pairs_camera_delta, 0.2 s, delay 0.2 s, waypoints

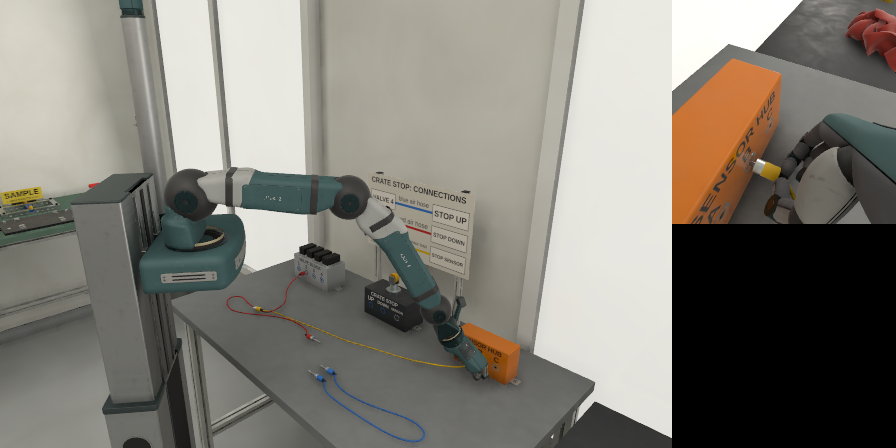R 357 384 1256, 16 59 79, 62 57 -54, 0, tips 18 37 106, 18 57 107, 7 43 72. Base. Camera 1625, -1 -94 -33

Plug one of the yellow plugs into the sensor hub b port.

position x=+9 y=-7 z=+8 rotation rx=-0.1 ry=+0.4 rz=-0.5 grip=+1 thumb thumb_x=+1 thumb_y=+7 thumb_z=-4 index index_x=+2 index_y=-10 index_z=-5 middle middle_x=+0 middle_y=+0 middle_z=-3 | base forward=+0 left=+0 turn_left=+0.0
